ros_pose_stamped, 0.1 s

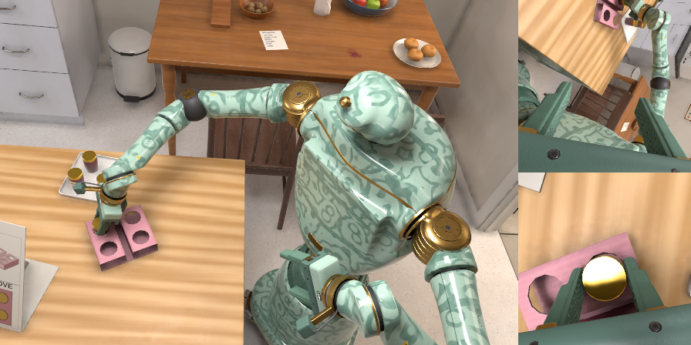R 620 -393 62, 36 -10 -93, -27 -96 0, 43. L 408 141 424, 5 -77 -64, -6 -64 76, 70. Base. Camera 778 403 1225, -44 -48 -76, -81 57 11
right_pose: {position: {x: 0.6204, y: -0.3930, z: 0.0615}, orientation: {x: 0.972, y: -0.134, z: 0.189, w: 0.025}}
right_gripper: {position: 0.0430}
left_pose: {position: {x: 0.4084, y: 0.1411, z: 0.4238}, orientation: {x: 0.906, y: -0.017, z: 0.037, w: 0.422}}
left_gripper: {position: 0.0702}
base: {forward: 0.0000, left: 0.0000, turn_left: 0.000}

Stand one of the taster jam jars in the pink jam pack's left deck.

right_pose: {position: {x: 0.6196, y: -0.3930, z: 0.0591}, orientation: {x: 0.972, y: -0.135, z: 0.190, w: 0.025}}
right_gripper: {position: 0.0331}
left_pose: {position: {x: 0.4081, y: 0.1413, z: 0.4239}, orientation: {x: 0.905, y: -0.017, z: 0.037, w: 0.423}}
base: {forward: 0.0002, left: 0.0001, turn_left: 0.000}
